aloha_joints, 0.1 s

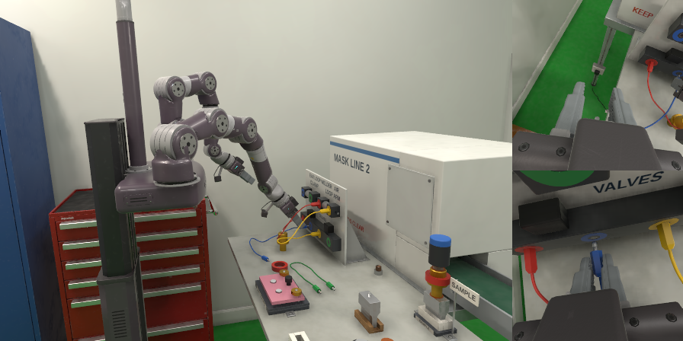R joints -43 74 16 63 88 -24 -52, 537 125 83, 59 -1 -81, -1 -100 1, 14. L joints 37 -2 71 111 -24 -49 0, 373 337 237, 72 16 -67, 22 -98 1, 33. Torso joints 895. Base. Camera 69 -1228 594, 21 96 -19, 98 -22 -3
[0.639, -0.028, 1.243, 1.940, -0.419, -0.848, -0.001, 0.35, -0.742, 1.287, 0.279, 1.099, 1.542, -0.424, -0.901, 0.15, 0.895, 0.000, 0.000, 0.000]

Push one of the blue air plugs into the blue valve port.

[0.639, -0.028, 1.244, 1.940, -0.420, -0.849, -0.001, 0.35, -0.730, 1.324, 0.233, 1.081, 1.592, -0.421, -0.967, 0.00, 0.895, 0.000, 0.000, 0.000]
